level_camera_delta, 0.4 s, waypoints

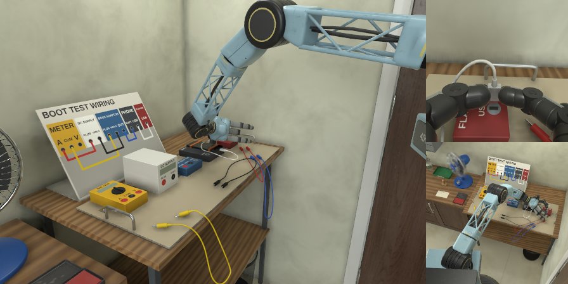R 80 370 1265, 51 33 80, 84 -2 -54, 8, tips 0 -19 159, 30 92 177, 0 12 162, -30 92 177. Base. Camera 452, 0 32 95, 100 0 0

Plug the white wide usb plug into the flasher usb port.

R500504500500500500492t500509495i500501500m500486492r500501500 B500500500
